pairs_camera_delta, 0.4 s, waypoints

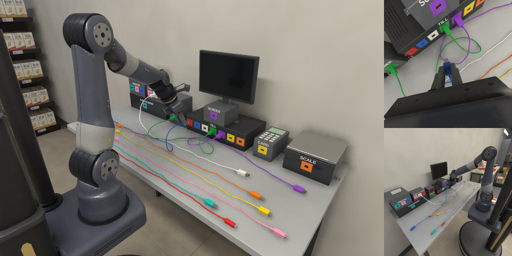R -39 -28 1044, 40 70 59, 49 38 -79, 17. Base. Camera 551, 0 -90 -44

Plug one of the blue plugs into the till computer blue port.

position x=+32 y=-39 z=+72 rotation rx=+0.1 ry=-14.7 rz=-7.0 grip=-17 | base forward=+0 left=+0 turn_left=+0.0
